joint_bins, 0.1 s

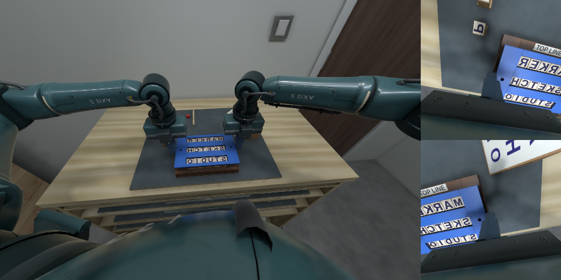R joints 98 15 -100 91 -83 82 58, 450 -7 71, 1 0 -100, 30 -96 0, 0. L joints 91 55 -91 122 -90 90 84, 383 207 72, 0 0 -100, 30 -95 0, 0. Torso joints 364. Base. Head 12 46. Camera 108 17 433, 68 15 -72, 21 -98 0

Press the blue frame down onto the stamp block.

127 128 127 128 127 127 128 0 127 128 127 128 127 127 128 0 128 128 128 128 128 128
